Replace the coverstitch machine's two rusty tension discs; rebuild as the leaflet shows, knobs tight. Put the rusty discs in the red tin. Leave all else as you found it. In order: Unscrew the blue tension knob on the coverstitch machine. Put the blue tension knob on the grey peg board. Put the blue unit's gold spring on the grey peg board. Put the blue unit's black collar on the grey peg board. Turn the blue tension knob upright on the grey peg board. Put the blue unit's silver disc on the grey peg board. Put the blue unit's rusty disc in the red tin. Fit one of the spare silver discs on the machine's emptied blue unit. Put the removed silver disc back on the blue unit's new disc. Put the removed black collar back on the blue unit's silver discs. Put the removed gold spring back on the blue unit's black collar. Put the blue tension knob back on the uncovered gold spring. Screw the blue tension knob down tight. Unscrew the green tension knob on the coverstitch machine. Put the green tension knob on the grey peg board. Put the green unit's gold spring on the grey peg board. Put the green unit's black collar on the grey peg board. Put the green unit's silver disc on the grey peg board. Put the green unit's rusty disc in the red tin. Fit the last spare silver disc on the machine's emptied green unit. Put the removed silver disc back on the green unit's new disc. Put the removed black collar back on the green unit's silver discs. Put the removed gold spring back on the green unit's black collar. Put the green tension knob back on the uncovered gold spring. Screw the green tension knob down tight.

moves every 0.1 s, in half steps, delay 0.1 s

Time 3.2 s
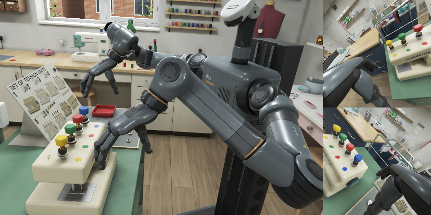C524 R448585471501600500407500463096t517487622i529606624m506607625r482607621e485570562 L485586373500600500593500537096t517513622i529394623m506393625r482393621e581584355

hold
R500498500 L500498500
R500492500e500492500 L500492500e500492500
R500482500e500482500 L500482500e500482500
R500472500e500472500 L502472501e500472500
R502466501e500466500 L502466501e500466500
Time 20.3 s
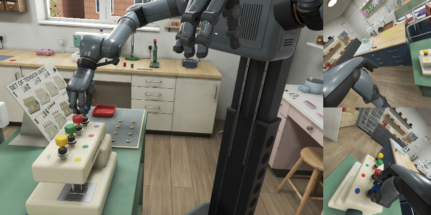C524 R442589439500600501497501400021t518528623i525567624m506566624r486543556e474515542 L523515347500600500577500563096t517513622i529394623m506393625r482393621e620513358

R492498501500424500500
R490498500500416500500
R490500500500400500500t498513496 L496500502
R491500499500388500500
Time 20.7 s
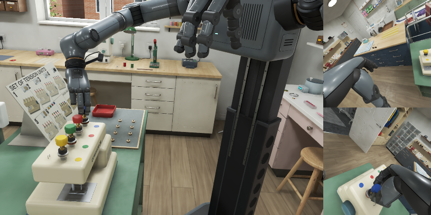C524 R442588439500600500552500414021t519529623i525567625m506567624r486543556e470517531 L523515348500600500577500563096t517513622i529394623m506393625r482393621e620513358

R491500496500386500500
R492500494500392500500
R495500494502406501500i499491498m500492497e499484390
R496498495502434501500e500478420
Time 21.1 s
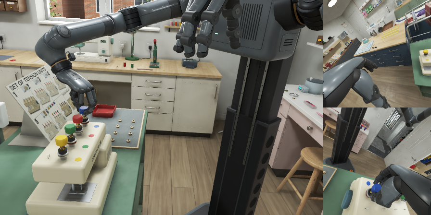C524 R441588439501600499597499475021t518529623i525568625m506567624r486543556e469518507 L523515348500600500578500563096t517513622i529394623m506393625r482393621e620513358

R496498495502468501500 L498500499
hold
hold
hold
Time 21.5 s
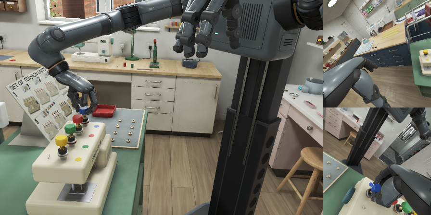C524 R441588439501600500599499489021t517529623i525568625m506567624r486543556e469517502 L523515348500600500578500563096t517513622i529394623m506393625r482393621e620513358

Rt499506499i500495499m500496499
Rt501500500i500500501m500499500
Rt500499500i500501500m500501500
Rt500499500i500501500m500501500
Rt499498499i500502499m500502499
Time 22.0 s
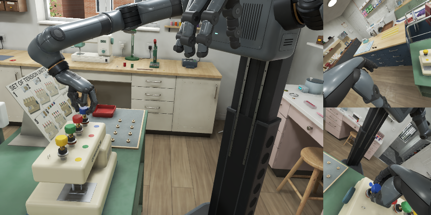C524 R441588439501600500599499489025t518528623i526570625m506570625r486543556e469517502 L523515348500600500577500563096t517513622i529394623m506393625r482393621e620513358

Rt500497500i500502500m500502500
Rt500497500i500502500m500503500
Ri500502499m500502500
R499500502i500501499
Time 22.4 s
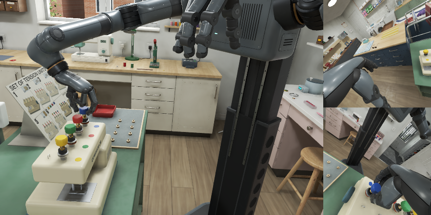C524 R440588438501600500599499489031t518525623i526573625m506572625r486543556e469517502 L523515347500600500577500563096t517513622i529394623m506393625r482393621e620513358

Rt500499500 L499500502
Rt500498500i500499500r500499504
hold
hold
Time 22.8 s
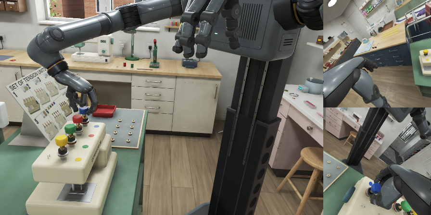C524 R440588438501600500599499489032t517524623i526573624m506573625r487542559e469517502 L523515348500600500577500563096t517513622i529394623m506393625r482393621e620513358

hold
hold
R503500500
Ri500500501
Rr500499501
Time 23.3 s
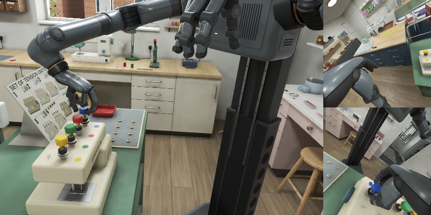C524 R441588438500600500599500489033t517523623i526573624m506573625r487542560e469517502 L523515348500600500577500563096t517513622i529394623m506393625r482393621e620513358

R500500497t500499501r500499503 L503500500
Rt499498501r500499505
R503500500500504500500i500500499
R505500503500534500500r500500503
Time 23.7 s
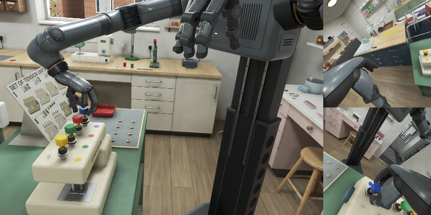C524 R441588438500600500599500488035t517521624i526573625m506573625r487540565e469517502 L523515347500600500578500563096t517513622i529394623m506393625r482393621e620513358

R508500506500568500500
R507498507500594500500r500500501e497500613
R503496507497606500500e502490619 L499496504
R500498503497612500500
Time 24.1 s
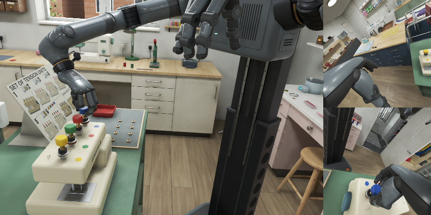C524 R442588439500600501573501432035t517521624i526573624m506573625r487540566e468517523 L523515348500600500577500563096t517513622i529394623m506393625r482393621e620513358

R500498500498610499500
R502498497497598498500e513468575
R502498497496584499500
R504500498497576500500e515494545
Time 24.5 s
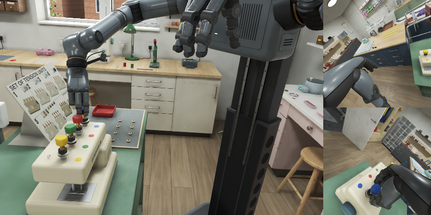C524 R442588439500600501509501400035t516521624i526573624m506573625r487540566e471511539 L523515347500600500577500563096t517513622i529394623m506393625r482393621e620513358

R506502499498574499500e525538537
R506502499498576499500e537576531
R503500500499582502500e541588519
R500500500499596502500
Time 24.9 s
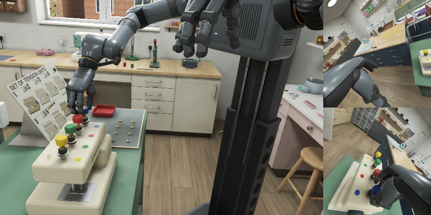C524 R443588438501600501455501411035t516521624i526573624m506573625r487540566e478523545 L523515348500600500577500563096t517513622i529394623m506393625r482393621e620513358

R497500498499608502500
R497500498499612502500
R498500499499614502500
R498500499502614501500e516560407
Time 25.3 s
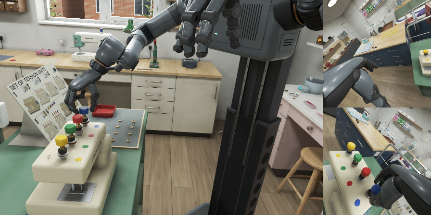C524 R442588438501600499402501481035t516521624i526573624m506573625r487540566e484540535 L523515347500600500577500563096t517513622i529394623m506393625r482393621e620513358

R500500497503610500500t500504500i500498500m500497500e506538397
R501500498502598501500t500506500i500496500m500495500
R502500501502580501500m500495500
R502500501503544500500t500505500i500496500m500495500
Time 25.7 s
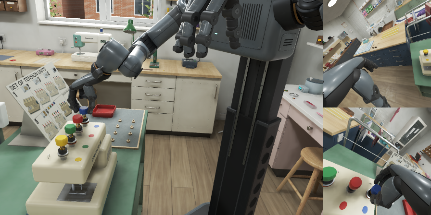C524 R442588438500600499409501541027t516525624i526570624m506568625r487540566e486548516 L523515347500600500577500563096t517513622i529394623m506393625r482393621e620513358

R500500500503516500500t501500500i500496500m500495500
Rm500500499
Ri500499501m500501500
Rt500509498i500499500m500497499
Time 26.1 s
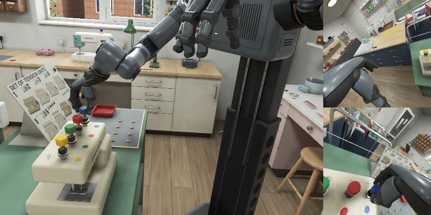C524 R442588438501600500412501547026t517525624i525567625m506567624r487540566e487548514 L523515348500600500577500563096t517513622i529394623m506393625r482393621e620513358

Rt501514497i500497499m500494499r500500497
R501500498500478500500t500509498i500498499m500496499
R502498501499444502500t501508498i500497499m500496499r500500497e483480559
R500498503499414502500t501509498m500495498r500500497
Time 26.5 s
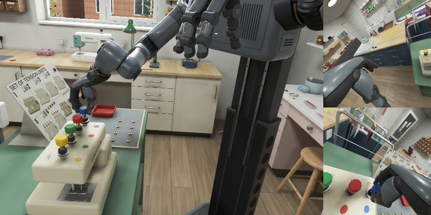C524 R442588438500600500404500530022t517528623i525567625m506567625r487540563e485546519 L523515347500600500577500563096t517513622i529394623m506393625r482393621e620513358

R500498503500398500500t501510498i500495499m500494498r500500497
R500498503500390500500t501512497m500493498r500500497e483442598
R500498503499388502500t501514496i500494498r500500497
R500498503499390502500t501515496i499493498m500492497
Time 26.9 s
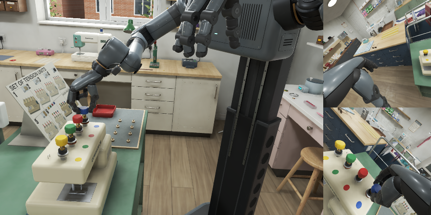C524 R442588438500600501412500453022t517528623i525567624m506566625r487540560e481535539 L523515348500600500578500563096t517513622i529394623m506393625r482393621e620513358

R500498503498390499500r500501498
R500496500498398499500r500501498e468410522
R500496500498414499500
R499496502498424499500
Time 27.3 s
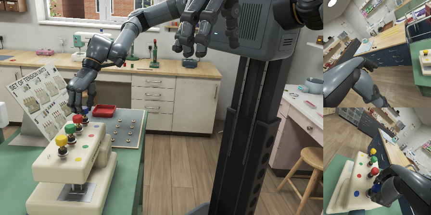C524 R442589439500600501466501406021t517529623i525567624m506566625r487541557e476518545 L523515348500600500578500563096t517513622i529394623m506393625r482393621e620513358

R499496502500426500500r500501499
R497498500500424500500 L503500500
R497498500500422500500
R499498502500414500500 L499500502
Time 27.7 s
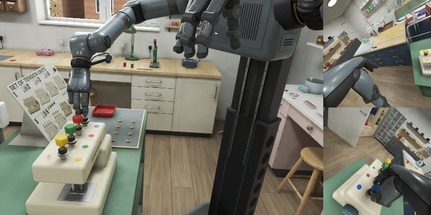C524 R442588439499600500529501404021t517529623i525567624m506566625r486542556e471514538 L523515347500600500577500563096t517513622i529394623m506393625r482393621e620513358

R499498502500400500500
R499498502501390498500
R500498500501388498500t500513497
R500498500501396498500t500506498i500497499m500496498
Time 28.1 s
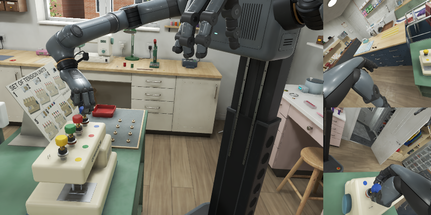C524 R441588439500600499584500446021t517529623i525567624m506566625r486542556e469519518 L523515347500600500577500563096t517513622i529394623m506393625r482393621e620513358

R502498501503410500500t501500500i500501500m500500501
R502498501502438501500t500499500m500501500
R502498501502472501500t501499500i500502500m500502500
R503498502502514501500t500499500i500502500m500503499e495494514
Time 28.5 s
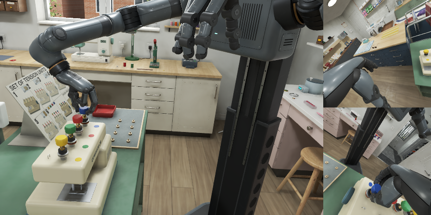C524 R441588439500600499599500489025t517527624i526569624m506568625r486542556e469519504 L523515347500600500577500563096t517513622i529394623m506393625r482393621e620513358

R504500501500556500500t500498500i500504500m500504500
R504500501500586500500t499495500m500504500r500499504
R502498501498602499500t499494500i500502500r500499505
R502496501498610499500t500496500r500500506e509486613
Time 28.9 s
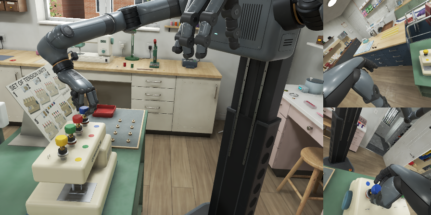C524 R442588439500600501572501431035t517521624i526572624m506572625r487541560e469519521 L523515347500600500578500563096t517513622i529394623m506393625r482393621e620513358

R500498500498614499500t500499500r500499506
R501498498498604499500r500499505
R502498497496592499500
R502498497496582499500 L501500498
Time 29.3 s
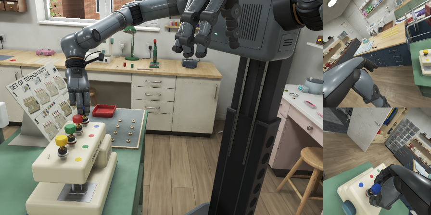C524 R442588439500600501514501401035t517521624i526572624m506573625r487540566e472513539 L523515348500600500578500563096t517513622i529394623m506393625r482393621e620513358

R505500496497578500500r500500501e523522540
R505500496497578500500e538570534
R502500497497582500500e545594519
R498498499497594500500
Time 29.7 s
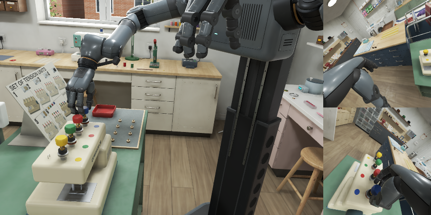C524 R442588438501600501458501409035t517521624i526572624m506573625r487540567e478524545 L523515347500600500577500563096t517513622i529394623m506393625r482393621e620513358

R498498499499606502500
R498500499499614502500
R500500497499614502500
R498500496499614502500
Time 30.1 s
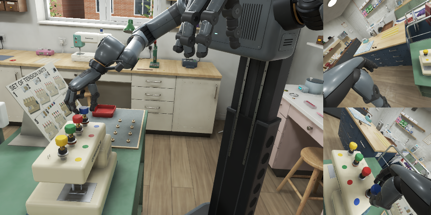C524 R442588438501600499403501477035t517521624i526572624m506573625r487540567e485541536 L523515347500600500577500563096t517513622i529394623m506393625r482393621e620513358

R498498499502612501500t500503500i500499500m500498500e516550397
R500500500502602501500t500505500i500496500m500495500
R500500500502586501500t500505500m500495500
R502500501502552501500t499500500i500496500m500495500
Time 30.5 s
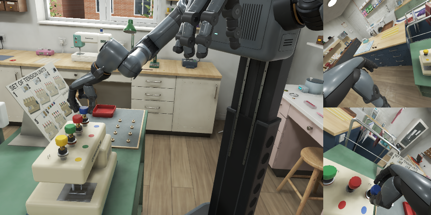C524 R441588438500600499408501539028t517524624i526569624m506569625r487540567e489550516 L523515347500600500577500563096t517513622i529394623m506393625r482393621e620513358

R500498500502520501500t500499500i500496500m500495500
Ri500496500m500495500
Ri500496500m500494500
R502500501500496500500i500496501m500500499
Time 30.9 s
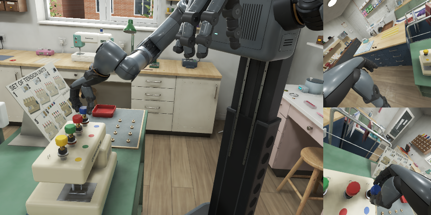C524 R441588438500600500412500547025t517523624i525565624m506564625r487540567e489551513 L523515348500600500577500563096t517513622i529394623m506393625r482393621e620513358

R501500498500468500500t500504499i500501500m500498499e489490534
R501500498500436500500t501510498i500498499m500496498r500500498
R502498501500410500500t501513497i500496498m500493498r500500497
R502496501500394500500t501513497i500495498m500493497e482456602
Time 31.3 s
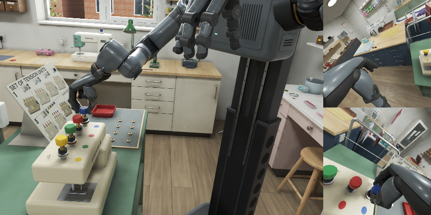C524 R441588438500600500400500507022t517525623i525564624m506564625r487541565e486547525 L523515347500600500577500563096t517513622i529394623m506393625r482393621e620513358

R500496503500388500500t500513497i500494498m500492497r500500497
R500496503498388499500t500514496m500491496r500500497
R502496501497388500500t499514497m500491497e476424569
R502496501497388500500r500500497
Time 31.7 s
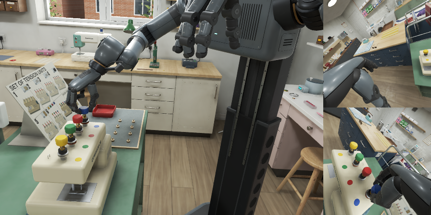C524 R442588438500600501428501431021t518526623i525564624m506564624r487541561e482534542 L523515347500600500577500563096t517513622i529394623m506393625r482393621e620513358

R500496503498400499500
R499496504498410499500 L499500502
R498496503500416500500m500490496r500501497 L500500500
R497496505500418500500
